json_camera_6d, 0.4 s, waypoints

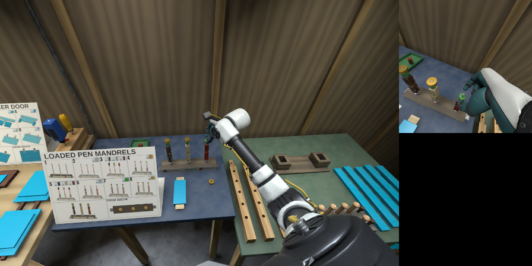R 36 23 814, -37 71 60, -7 -66 74, 15, tips 15 26 124, 15 68 126, 7 44 70, -10 40 65, -22 40 58. Base. Head -33 41. Camera 1557, 0 -75 -66
{"arm": {"position": [0.036, 0.023, 0.814], "rotation": [-0.925, -0.234, -0.299, -0.073, -0.664, 0.745], "gripper": 0.015, "thumb": [0.015, 0.026, 0.124], "index": [0.015, 0.068, 0.126], "middle": [0.007, 0.044, 0.070], "ring": [-0.010, 0.040, 0.065], "little": [-0.022, 0.040, 0.058]}, "base": [0.000, 0.000, 0.000], "head": [-0.582, 0.722]}

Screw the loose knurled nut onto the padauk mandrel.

{"arm": {"position": [0.037, 0.001, 0.794], "rotation": [-0.925, -0.234, -0.299, -0.073, -0.664, 0.744], "gripper": 0.015, "thumb": [0.015, 0.026, 0.124], "index": [0.015, 0.068, 0.126], "middle": [0.006, 0.043, 0.073], "ring": [-0.010, 0.040, 0.066], "little": [-0.021, 0.040, 0.059]}, "base": [0.000, 0.000, 0.000], "head": [-0.582, 0.722]}
